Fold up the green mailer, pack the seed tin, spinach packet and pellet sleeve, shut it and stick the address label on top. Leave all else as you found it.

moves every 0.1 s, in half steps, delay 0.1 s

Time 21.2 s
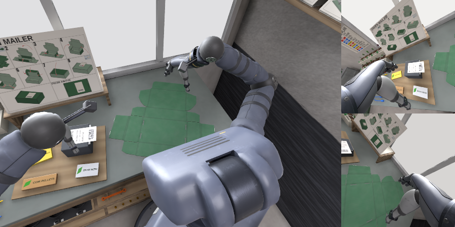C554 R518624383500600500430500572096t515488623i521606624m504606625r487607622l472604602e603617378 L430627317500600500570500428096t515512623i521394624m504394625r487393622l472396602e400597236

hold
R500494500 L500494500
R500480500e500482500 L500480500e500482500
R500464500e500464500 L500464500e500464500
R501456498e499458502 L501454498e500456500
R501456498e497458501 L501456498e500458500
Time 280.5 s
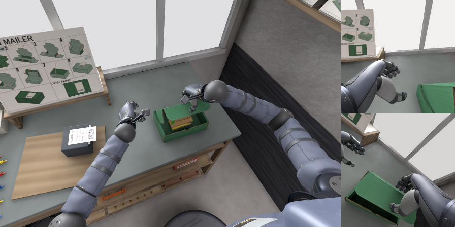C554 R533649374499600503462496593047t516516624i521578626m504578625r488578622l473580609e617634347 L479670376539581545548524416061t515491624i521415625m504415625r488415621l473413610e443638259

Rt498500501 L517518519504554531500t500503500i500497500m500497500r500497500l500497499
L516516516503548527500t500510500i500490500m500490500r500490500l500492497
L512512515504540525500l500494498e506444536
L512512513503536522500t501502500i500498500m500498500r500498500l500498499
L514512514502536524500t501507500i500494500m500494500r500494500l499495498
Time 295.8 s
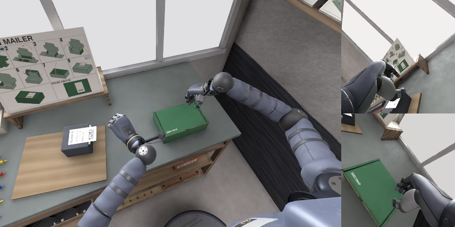C554 R542661385508600495429510570024t515529624i521568625m504568625r488567622l472569609e628632345 L455662353441567545540573444020t515478624i515430625m506457574r490460566l479461559e450657249

R510488533492482493500t499500500i500499500m500499500r500498500l500499500 L449520478524438511500t500501500i499497500m500500501r500500501l500500501e550524539
R508488532492484493500t500503500i500495500m500495500r500496500l500496500 L452538481522444510500
R508488532494484494500i500497500m500496500 L462574487514460507500t500504501i499495501
R507490528493484495500i500496500m500495500 L475592493507478505500
R505494515t501509498i500496499m500498499 L489558496504490501500
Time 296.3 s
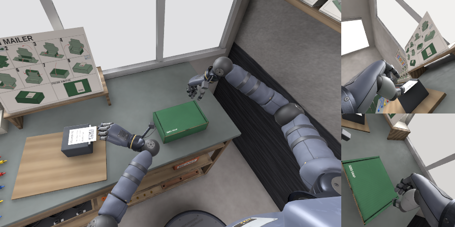C554 R544658395516598489418520554015t515532624i521562625m504562625r488561622l472564609e621626349 L441674347418554520552584486017t515475624i515430625m506457574r490460566l479461560e465665258

Rt500499500i500501500m500499500
R501498498t500503500i500499500m500499500
Rt499496502i500502501m500500501 L500500500498500499500
Rt500502500i500499500m500499500
Rt500498500m500501500 L500500500
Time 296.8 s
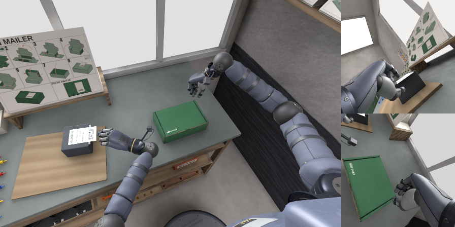C554 R545657396517598489417521552011t515535624i521561625m504560625r488561622l473563609e621626349 L440678346417553519552585489018t515476624i515430625m506457574r490460566l479461560e466666258

R500500500t500499500 L500500500
hold
hold
Rm500499500 L481500506i500501500
Ri500500501 L462500512t500499500i500499500
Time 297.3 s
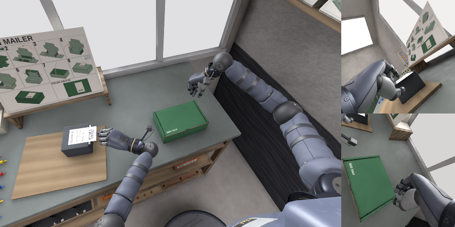C554 R545657396517598489417520552013t515533625i521560625m504561625r488561622l473563609e621626349 L438679347417553519552585488018t515476624i515430625m506457574r490460566l479461560e466665258

L454500511500498500500t500495499i500504499m500500499r500500499l500500499
L456500510t500499500i500501500m500499500l501500500
L475498506t500496499i500504499m500500499e490488505
Lt501492499i501507499m500500497r500500497l500499498
L500500500t500502501i500499501m500500501r500500501l499500500
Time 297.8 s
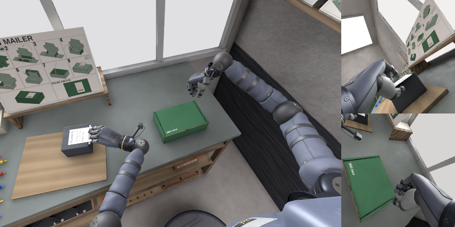C554 R545657396517598489417521552013t515533625i521560626m504560625r488561622l473563609e621626349 L429679349417553518552585489011t515471623i516434624m506456573r490460565l479461559e464662260

L500500500t500500501i500500501r500500501l500500501
Lt499499501i499501501
Lt500495500i500504500
Lt500495500i500505500
Lt500495500i500505500
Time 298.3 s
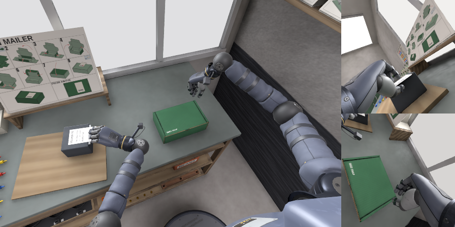C554 R545657396517598489417521552013t515533625i521560626m504560625r488561622l473563609e621626349 L429679349417553518552585489006t515468624i515437625m506456575r490460566l479461560e464663259

Lt500496500i500505500
Lt500496500i501505500
Lt500495500i501505500
Lt500495500i501505500
Lt499495500i500505500
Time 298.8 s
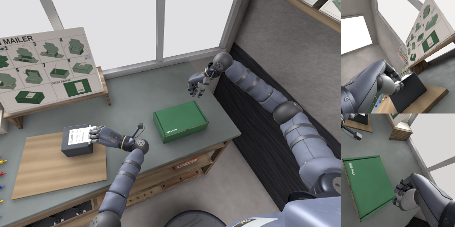C554 R545657396517598489417521552013t515533625i521560626m504560625r488561622l473563609e621626349 L429679349417553518552585489000t515462625i516443626m506456575r490460566l479461560e464663259

L500498500t500497500i500503500
L496488499t501492497i502509497m500500498r500500499l500500499
L492480497t502485493i503517492m500500497r500500497l500500497
L494486498t502480491i504521490m500500497l501500497
Li503519491m500500497r500500497
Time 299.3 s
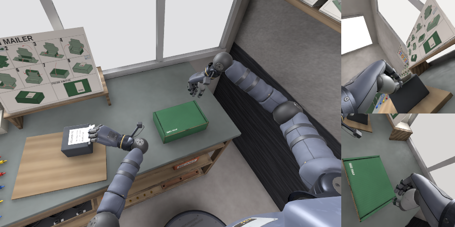C554 R545657396517598489417521552013t515533625i521560626m504560625r488561622l473563609e621626349 L428676349417553518552585489000t516458624i517448625m506456572r490460564l479461558e462662259

Lm500500497r500500497l501499497
Lm500500497
Li502519491m500500497r500500497
Lm500500497r500500497l500500498
L496490501
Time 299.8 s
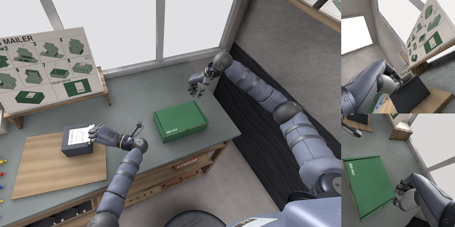C554 R545657396517598489417521552013t515533625i521560626m504560625r488561622l473563609e621626349 L428676349417553518552585489000t517458624i518447625m506456568r490460560l479460555e462662259

L486476497m500500497r500499497l500500498
L476464496
L468458493
L465456492m500499498r499499499l500499499
L465452492
